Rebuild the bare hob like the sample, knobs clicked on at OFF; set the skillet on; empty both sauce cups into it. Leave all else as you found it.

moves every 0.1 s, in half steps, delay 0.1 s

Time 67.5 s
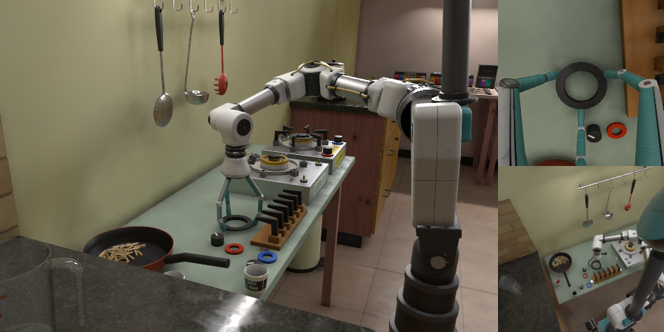C519 R490643544500600500540500408095t500447699i547528700m453528699e552545603

R507458510
R515438531501504502500e537468524
R525422557500506500500
R536418584500508500500
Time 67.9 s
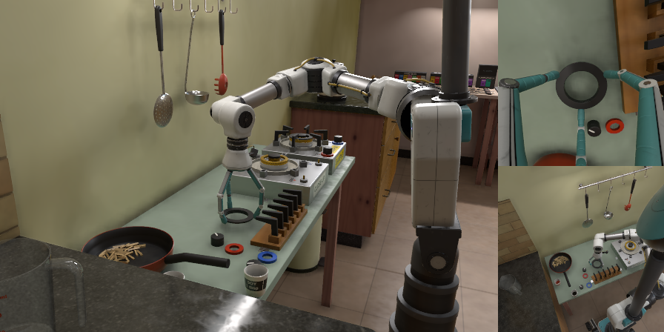C519 R491637547500600500538501408095t500447699i547528700m453528699e554543605

R544420600499508498500
R546428608500508500500m527485497
R547434613502508499500
R550440613502508499500e599488543
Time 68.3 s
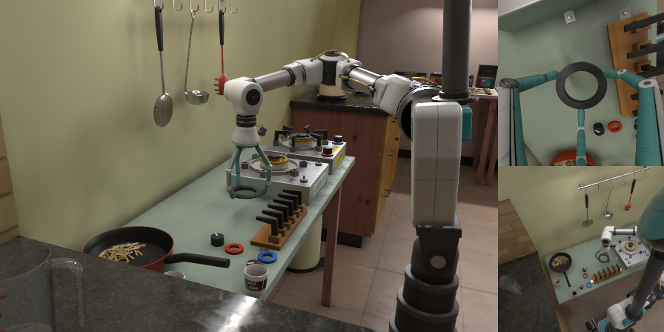C519 R498624564499600500534500406095t500447699i547528700m453528699e569538613

R549442616502508499500
R550448618500508500500
R551452619500508500500
R551456622502508499500
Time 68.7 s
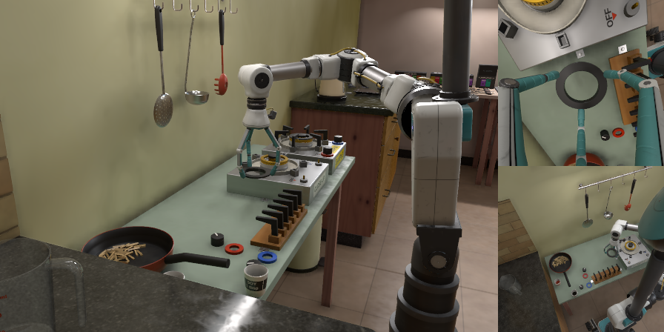C519 R506615584499600500530500404095t500447699i547528700m453528699e585536620

R552460624502508499500
R552464624502508499500
R552470624500508500500i472485496m528486497e576512510
R552482624502508499500
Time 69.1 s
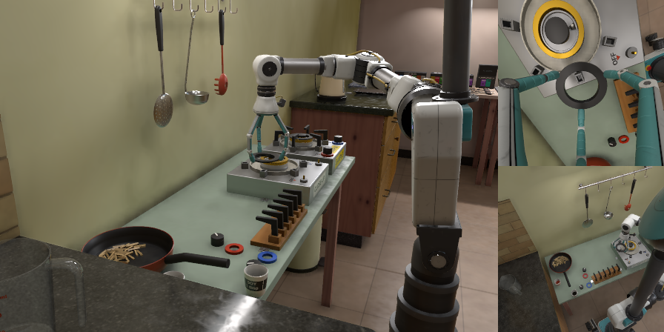C519 R514610605500600500525500403095t500447699i547528700m453528699e600539624

R552494624502508499500
R546514604502508499500
R532534572
R520538537
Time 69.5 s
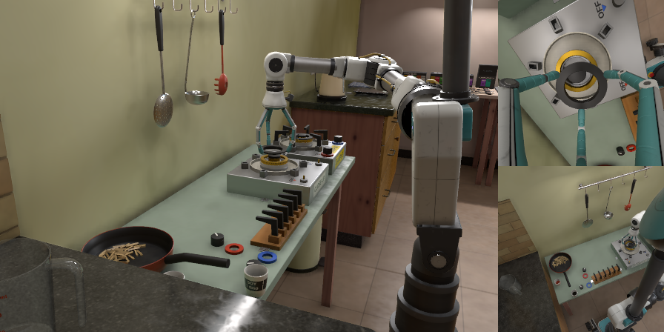C519 R522610624500600500521500402095t500447699i547528700m453528700e611542625

R507528515
hold
hold
hold
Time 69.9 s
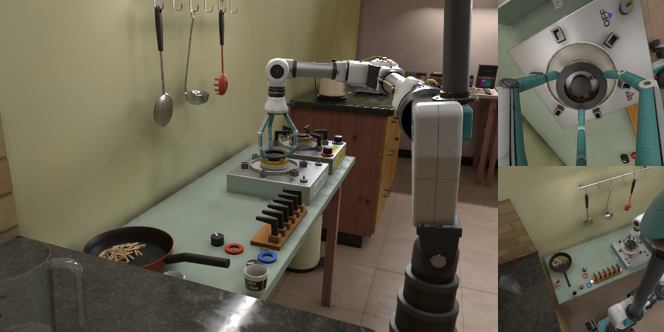C519 R524615628500600500520500402095t500447699i547528700m453528700e613544625

R499502496
R499510496497500499500
R501516497
R501516497
R501510497
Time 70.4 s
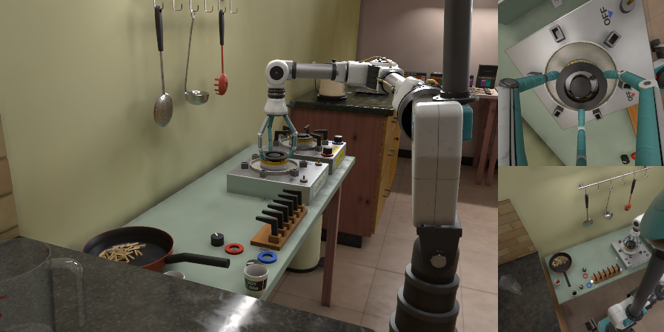C519 R524616628500600499520499402095t500447699i547528700m453528700e613544625

Ri472486496m528485496
hold
R502504499
hold
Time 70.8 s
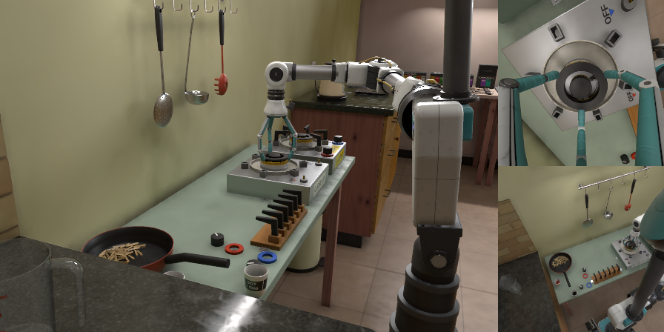C519 R523617628500600498520498402095t500447699i547528699m454528699e613545626

hold
R503504501
R502504503
hold
R502504503
hold
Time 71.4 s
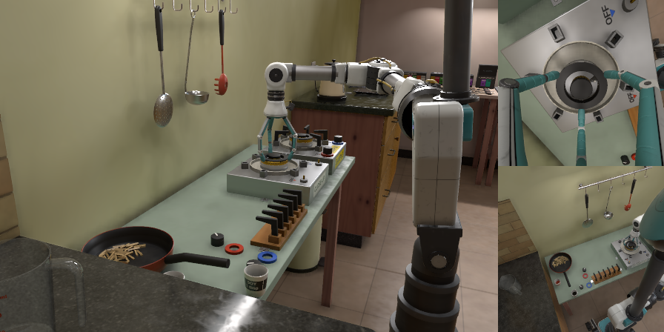C519 R523618628500600498520498402095t500448699i547528699m453528699e613545626

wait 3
Rt500509500i486493499m514493499
Rt500501500i500500501m500500501
Rt500499500i501500500m499500500
R502496496t500498500i501500500m499500500
Rt500498500i501501500m499500500
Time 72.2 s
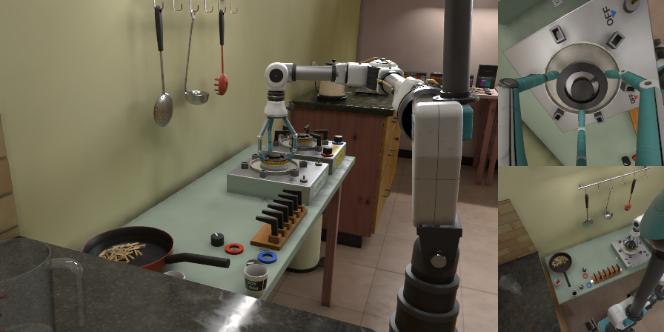C519 R524618629500600499520499402100t500445699i549530700m451530700e613545626

Rt500497500i502501500m499501500
Rt500491500i507503500m493503500
Rt500487501i511505500m489506500
Rt500488501i510505500
Rt500494500i505502500m495502500
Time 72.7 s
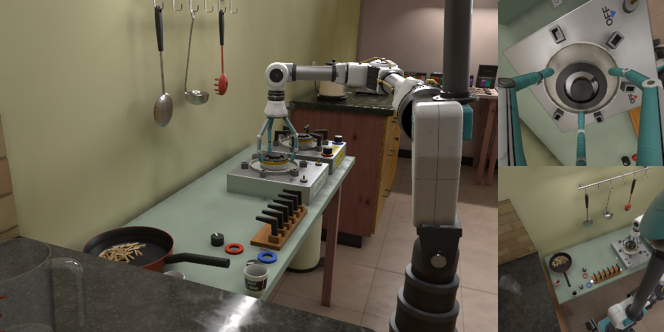C519 R524618629500600499520499402122t500433700i558534700m442534700e613545626

hold
R501484497t500506500i495497500m505497500
R501462497t500512500i491495500m510494500
R497440481t500512500i491495500m510494500
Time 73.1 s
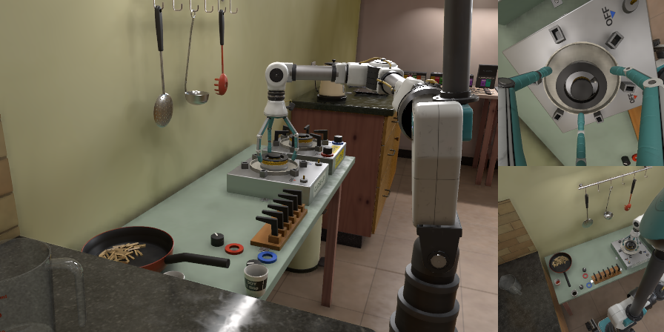C519 R524617629500600499520499402120t500434700i558533700m442534700e613545626

R488428453t500512500i490494500m510494500
R480436418t500512500i490494500m510494500e475474495
R470452388t500512500i490494500m510494500e461472495
R467472371t500505500i490494500m510494500e452472493
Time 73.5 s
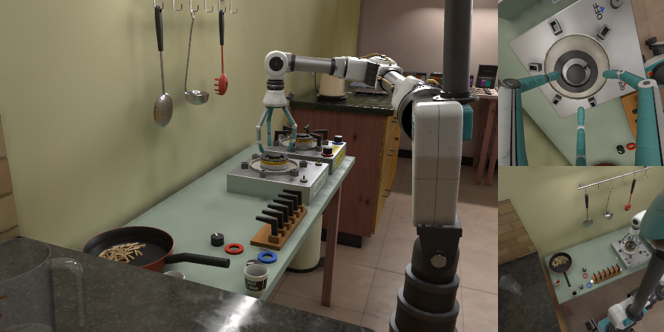C519 R521607621500600499520499402088t500451699i545526700m456525700e611542625

R465486365t500505500i496498500m504497500e447474492
R466496363500502500500i496498500m503498500
R466500363t500509499i490494498m510495498
R466504363t500501500i498499500m502499500
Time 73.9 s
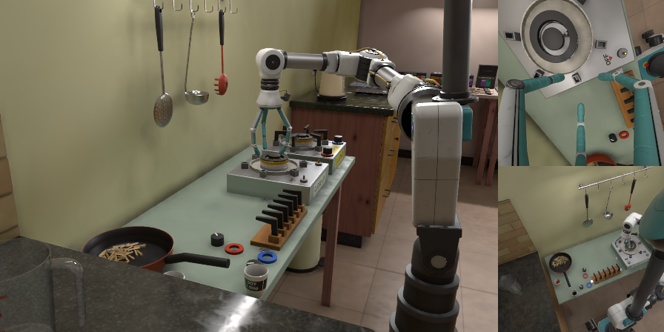C519 R515605599500600500520500402072t500458699i537521700m463521700e602537624

R466508363m498501500
R466512363
R464514364e414480470
R465516365
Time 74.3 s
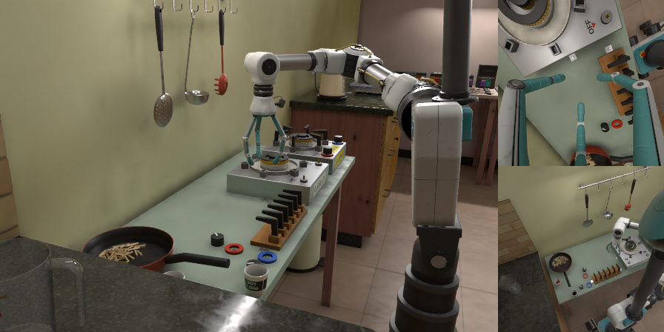C519 R509607577500600500519500402070t500459699i536521700m464521699e589534620

R465518365
R467520364
R465522365
R465526365e400492441
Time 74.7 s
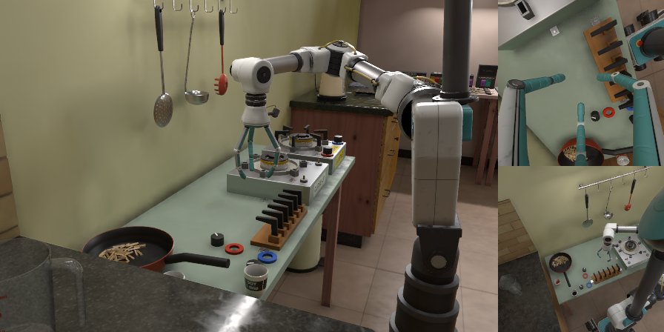C519 R503610555500600500519500402070t500459699i536521700m464521699e572530613

R466528367501500502500
R466532367
R467534369
R467540371
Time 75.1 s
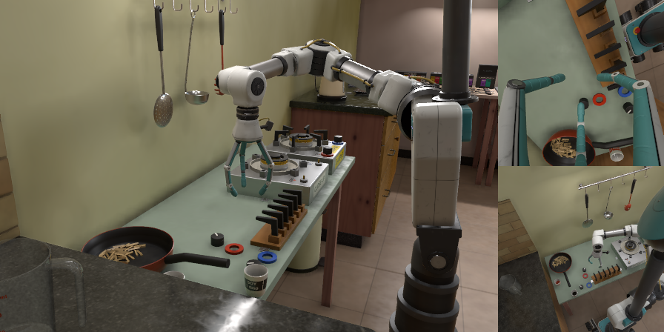C519 R497615533500600501519501402070t500459699i536521700m464521699e555529602

R468546373
R471558383
R476576401
R483586430e451544446
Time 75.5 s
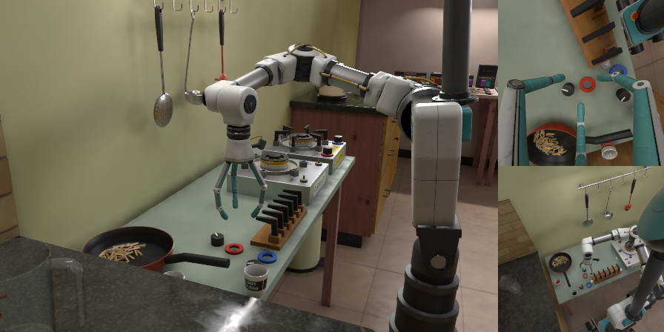C519 R492624513500600501519501402070t500459699i536521700m464521699e540532587

R491586461e469546470
R496566483e485532488
hold
R502514499
